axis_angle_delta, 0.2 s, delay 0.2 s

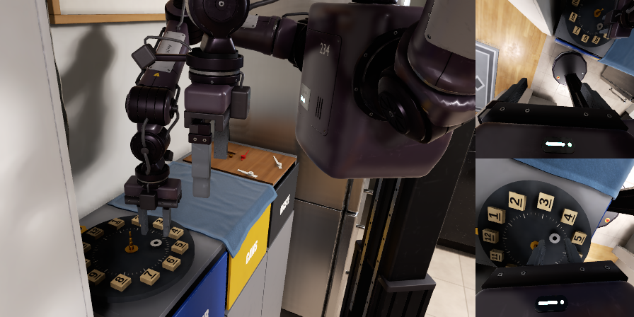R 433 -74 79, 0 0 -100, -98 21 0, 38. L 329 160 342, 0 0 -100, -28 -96 0, 110. Base. Camera 365 605 553, -14 -90 -40, -99 14 5

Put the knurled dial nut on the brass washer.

right position: 0.0 0.1 -1.3
base: 0.0 0.0 0.0
